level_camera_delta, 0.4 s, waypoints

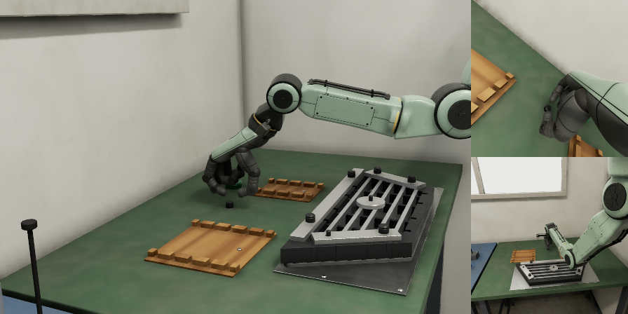R -20 388 1152, 1 100 0, -91 1 42, 13, tips 22 33 129, 24 79 131, 8 52 89, -13 48 79. Base. Camera 417, -1 25 97, 100 4 0

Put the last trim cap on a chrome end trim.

R492502512501500501501t500500500i500500500m500500500r500500500 B500500500
